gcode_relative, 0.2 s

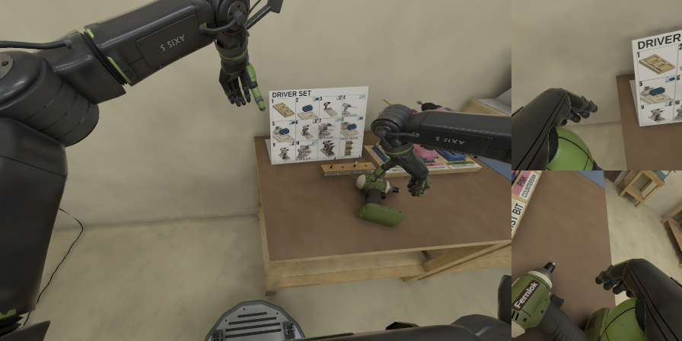R 415 -462 128, 0 1 -100, -39 -92 -1, 89, tips 15 -5 124, 21 99 126, 4 98 125, -13 99 122, -27 97 106. L 578 -46 326, -10 -36 -93, -92 -31 22, 94, tips 15 8 124, 21 -102 126, 4 -101 125, -12 -101 122, -27 -99 105. Base. Camera 104 -10 540, 70 -6 -71, -9 -100 0

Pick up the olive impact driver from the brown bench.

T1 G91 G1 X0.6 Y2.7 Z-14.5 A0.0 B0.0 C0.0 S79.6
T1 M100 (thumb) 0.0 5.5 -0.4
T1 M100 (index) 0.0 -2.9 -1.0
T1 M100 (middle) 0.0 -5.2 0.0
T1 M100 (ring) 0.0 -4.1 -0.1
T1 M100 (little) 0.3 -6.9 3.1
T2 G91 G1 X-0.1 Y0.5 Z0.1 A0.0 B0.0 C0.0 S94.7
